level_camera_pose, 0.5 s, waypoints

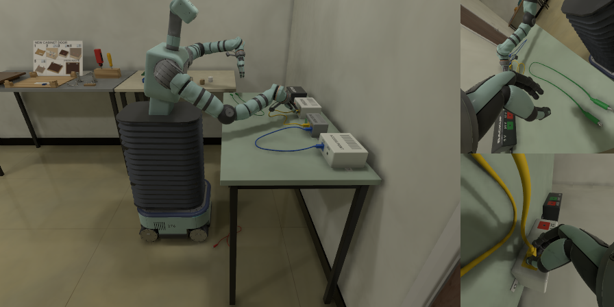R 360 505 1355, 72 70 -6, 15 -7 99, 8, tips 13 28 104, 21 48 105, 6 49 105. L 74 402 1728, 10 99 2, -16 0 99, 26, tips 13 -20 105, 20 -59 105, 6 -59 105. Base. Camera 1343, 0 50 87, 100 0 0
R590626589572570494515493599008t500500500i500500500m500500500 L518600682510599502484500599026t500500500i500500500m500500500 B500500500

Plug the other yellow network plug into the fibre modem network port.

R593627587572569494515493599000t506541473i495478489m498478487 L519601682510599502484500599026t500501499
